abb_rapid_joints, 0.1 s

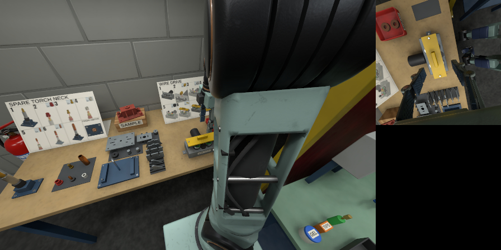R joints -47 7 -67 111 7 65 66, 406 -105 1076, 2 0 -100, -100 -1 -2, 70. Torso joints 336. Base. Camera -1 111 1478, 71 -22 -67, -29 -96 0
MoveAbsJ [-46.7,7.1,-66.7,111.3,7.5,65.2,66.2], vmax, fine, tool0;
g_MoveTo 70.0;
Set_torso [336.0];
Set_base [0.0,0.0,0.0];

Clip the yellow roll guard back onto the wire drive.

MoveAbsJ [-49.1,3.1,-67.2,110.5,3.3,67.9,69.9], vmax, fine, tool0;
Set_base [-0.1,0.1,0.0];
